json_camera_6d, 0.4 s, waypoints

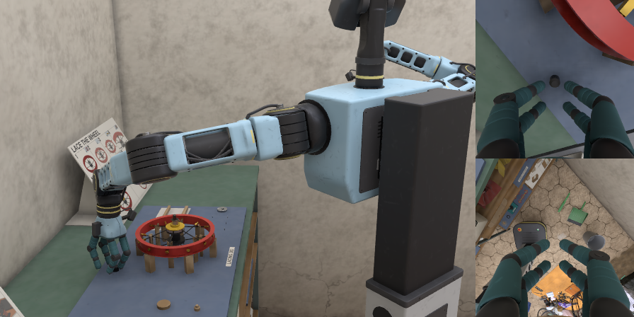R 408 -139 1588, 2 95 30, 80 -19 56, 13, tips 19 -14 131, 19 15 131, -19 15 131, -19 -14 131. L -333 273 1303, -4 98 21, 82 15 -55, 27, tips 19 21 131, 19 -22 131, -19 -21 131, -19 21 131. Base. Camera 683, -2 -95 -30
{"right": {"position": [0.408, -0.139, 1.588], "rotation": [-0.594, -0.226, 0.772, 0.804, -0.193, 0.563], "gripper": 0.013, "thumb": [0.019, -0.014, 0.131], "index": [0.019, 0.015, 0.131], "middle": [-0.019, 0.015, 0.131], "ring": [-0.019, -0.014, 0.131]}, "left": {"position": [-0.333, 0.273, 1.303], "rotation": [0.568, -0.151, 0.809, 0.822, 0.152, -0.549], "gripper": 0.027, "thumb": [0.019, 0.021, 0.131], "index": [0.019, -0.022, 0.131], "middle": [-0.019, -0.021, 0.131], "ring": [-0.019, 0.021, 0.131]}, "base": [0.000, 0.000, 0.000]}

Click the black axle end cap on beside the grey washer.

{"right": {"position": [0.409, -0.139, 1.589], "rotation": [-0.595, -0.227, 0.771, 0.804, -0.193, 0.563], "gripper": 0.013, "thumb": [0.019, -0.014, 0.131], "index": [0.019, 0.014, 0.131], "middle": [-0.019, 0.014, 0.130], "ring": [-0.019, -0.014, 0.131]}, "left": {"position": [-0.332, 0.283, 1.306], "rotation": [0.569, -0.152, 0.809, 0.822, 0.154, -0.549], "gripper": 0.026, "thumb": [0.019, 0.021, 0.131], "index": [0.019, -0.022, 0.132], "middle": [-0.019, -0.022, 0.131], "ring": [-0.019, 0.022, 0.131]}, "base": [0.000, 0.000, 0.000]}
